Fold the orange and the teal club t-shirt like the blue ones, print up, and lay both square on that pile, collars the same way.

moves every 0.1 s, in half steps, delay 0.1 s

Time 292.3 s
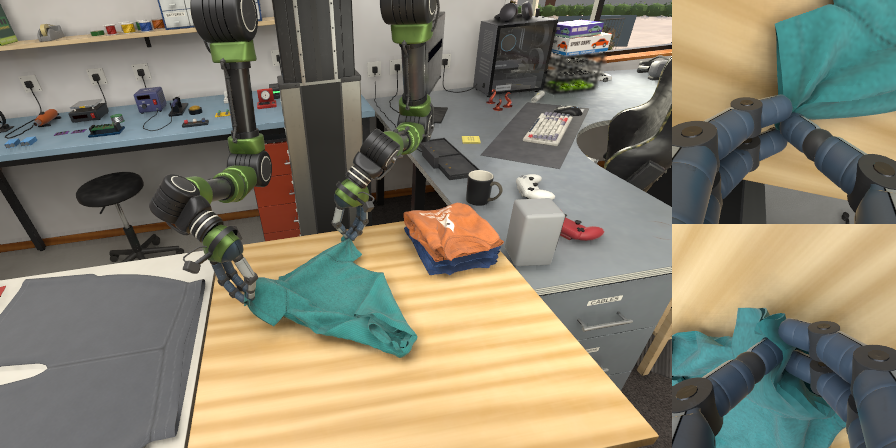C533 R445634397527595483419532549000t500493647i512506647m488507648e433610496 L499645461489599495410488457000t500506645i512496647m488496647e557606549

R486500485500504498500t500506498i500497499
R489500486
R492500492
hold
hold
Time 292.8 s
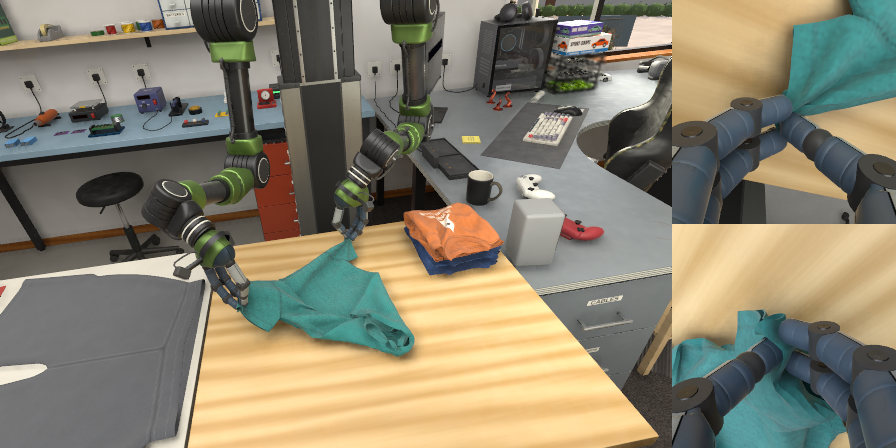C533 R442634393528594482420534550000t500493647i512506647m488507648e432609493 L499645461489599495410488457000t500506645i512496647m488496647e557606549

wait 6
R498498499
R494498493
R489498490
R487498487498502500500
R486498485
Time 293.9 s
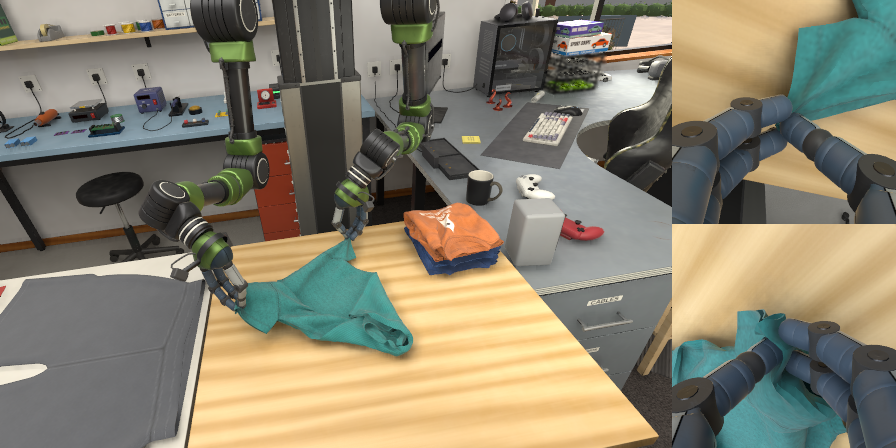C533 R441634392528594482420534550000t500493647i512506647m488507648e432609492 L499645461489599495410488457000t500506645i512496647m488496647e557606549

R486498485500504500500
R486498485
R486498483
R486498483500502500500
R486498485
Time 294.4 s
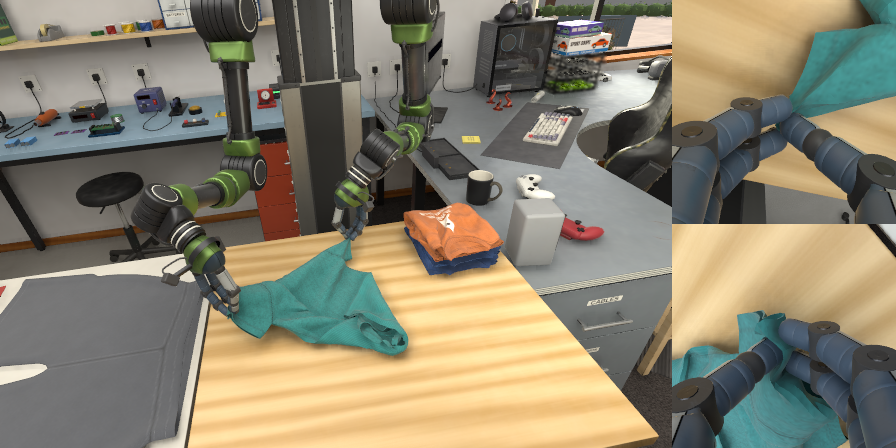C533 R438634388528594481421534552000t500493647i512506647m488507648e431608489 L499645461489599495410488457000t500506645i512496647m488496647e557606549

R487498487498502500500
R489498488498502500500
hold
hold
hold
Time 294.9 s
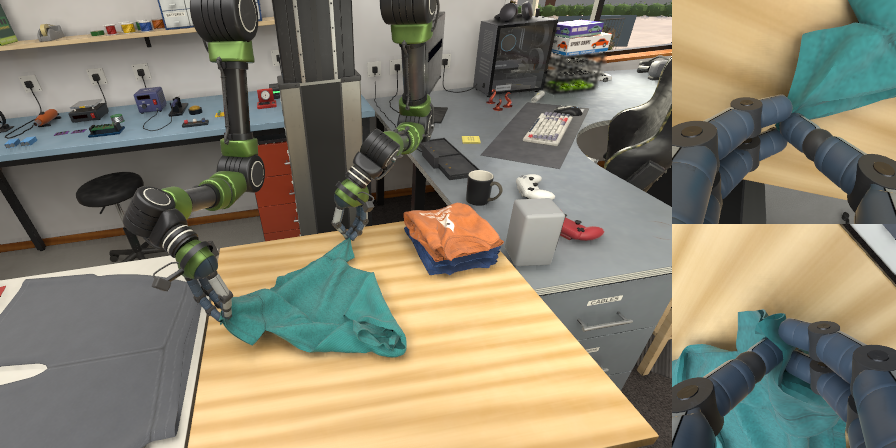C533 R436634385528594480422534552000t500493647i512506647m488507648e430608486 L499645461489599495410488457000t500506645i512496647m488496647e557606549

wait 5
R500500502t500509496i500495498m500491496 L503500505t500485493
R498502499500502500500t500513493i500492496m500487494 L506498509i500511495m500513494
R495504497t500517492i500489495m500485493 L509498512498500500500
R495504495 L511496514499502502500t500486493
R494506493502502501500 L512496516
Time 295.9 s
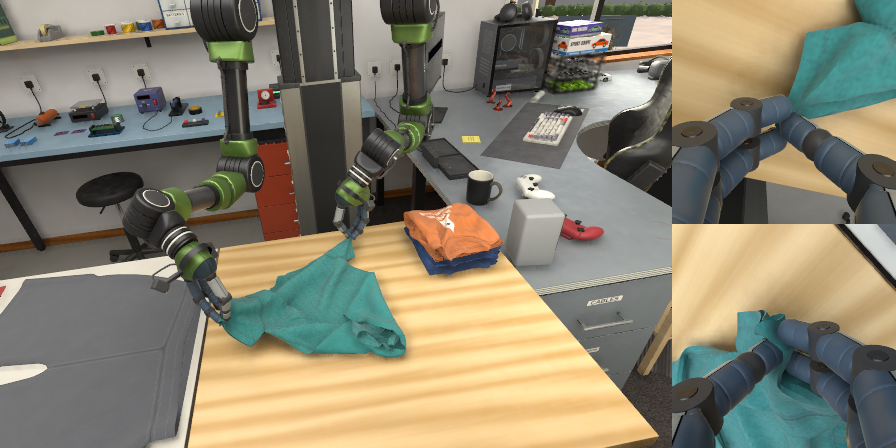C533 R435635385528594480422534553000t500493647i512505647m488506648e430608486 L500645462489599495410488458000t500506645i512496647m488496647e557605550

R494506493 L514496517
R492508494502502501500 L514498517500502500500
R492506494500502502500 L515498519500502500500i500510495m500512494
R492506492500502502500 L515498519
R492506492500502502500 L515496519498502500500
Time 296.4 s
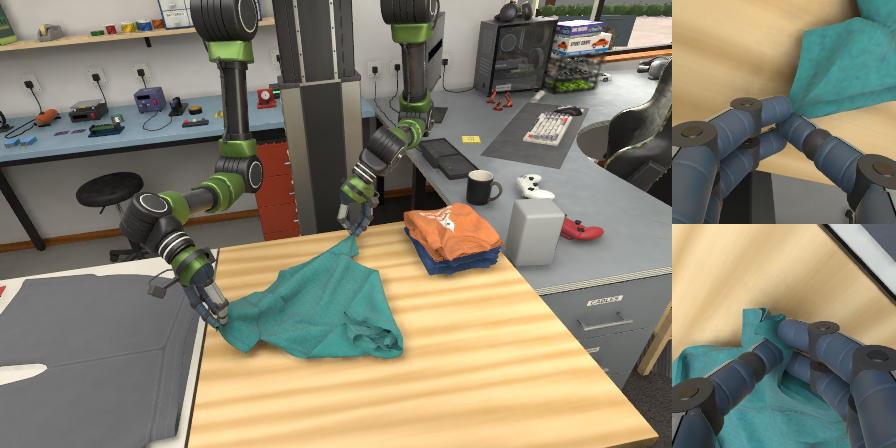C533 R434637383526595481423532555000t500493647i512505647m488506648e429607484 L503645465488599495410487459000t500506645i512496647m488495647e558604554

R492506494500502502500 L514496517499502502500
R493506496500502502500 L512496516
R495506495500502502500 L511498514500502500500
R495504497 L509498512500502500500
R497502497 L506498509
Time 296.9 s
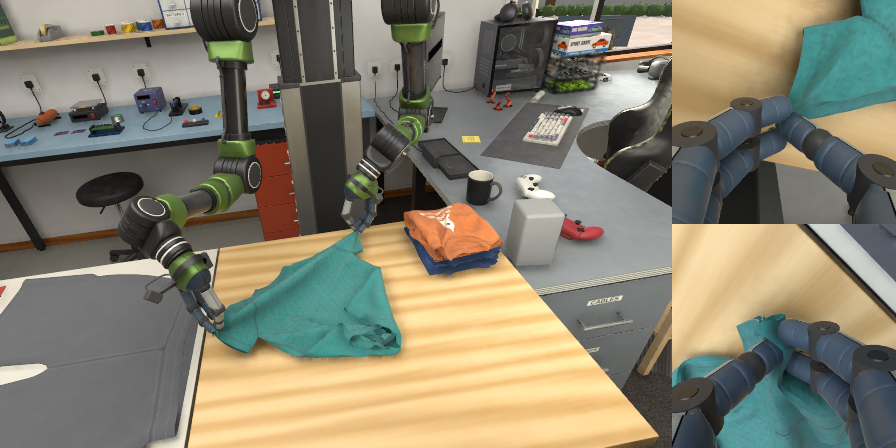C533 R432638381525595481423531556000t500493647i512505647m488506648e429607483 L506644468488599494409486460000t500506645i512496647m488495647e558602559

hold
hold
hold
hold
Lt500486494
